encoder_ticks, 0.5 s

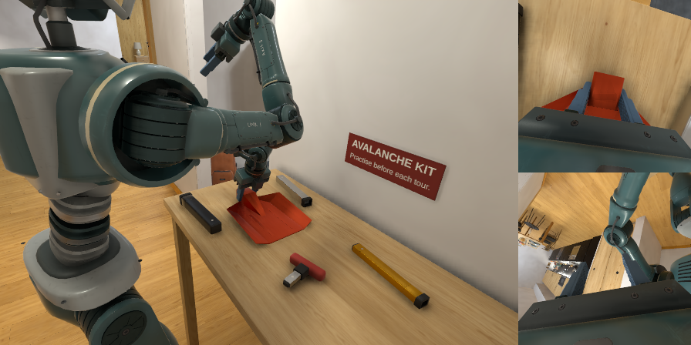R joints 76 2 -30 90 -87 103 -57, 404 72 457, -20 73 -66, -69 -58 -44, 62. L joints 70 -6 -98 59 -118 93 -36, 486 -8 29, 10 36 -93, 96 -27 0, 47. Torso joints 484. Base. Camera -174 -610 542, 69 58 -43, 65 -76 2
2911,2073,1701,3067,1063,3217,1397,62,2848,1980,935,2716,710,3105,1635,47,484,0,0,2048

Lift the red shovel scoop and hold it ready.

2936,2137,1569,3117,1102,3179,1250,62,2880,1992,1016,2703,777,3213,1832,37,485,0,0,2048
